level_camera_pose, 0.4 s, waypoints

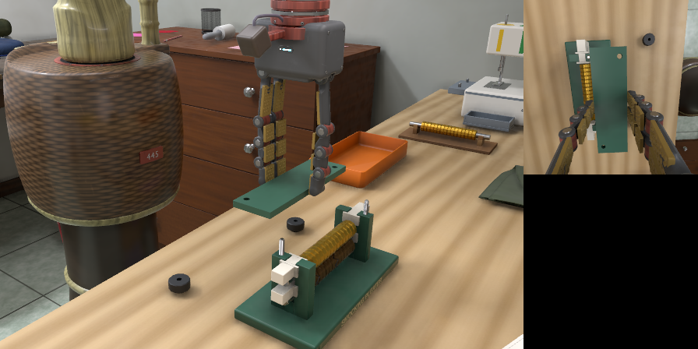R 42 233 579, 0 100 0, -81 0 59, 51. Camera 383, 0 38 93, 100 -1 0
R511558395500600500419500559051

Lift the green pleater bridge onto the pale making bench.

R497572404500600501419499559042
